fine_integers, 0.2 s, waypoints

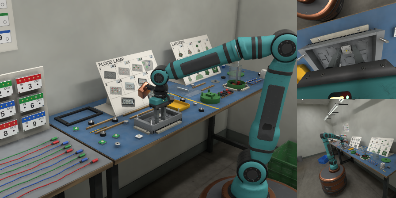R 462 210 36, 0 0 -100, 5 100 0, 36. Base. Camera -509 1401 730, 62 -70 -36, -75 -66 1
46221,21001,3612,-729,-31363,12,3598,0,0,0

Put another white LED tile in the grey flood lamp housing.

46233,20976,4400,-735,-31369,1,4198,0,0,0
